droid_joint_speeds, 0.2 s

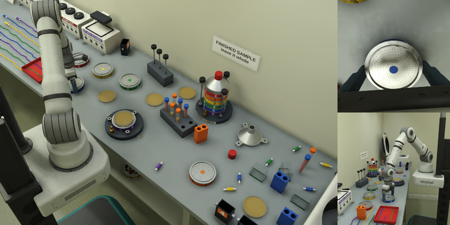R joints -64 48 101 0 31 79, 296 490 21, 0 0 -100, -25 -97 0, 107. Torso joints 531. Base. Camera -146 -852 1203, 43 54 -72, 79 -62 0

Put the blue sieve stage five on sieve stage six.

[0.00, -0.02, 0.00, 0.01, 0.02, -0.01, 0.12, 0.000, 0.000, 0.000, 0.00]
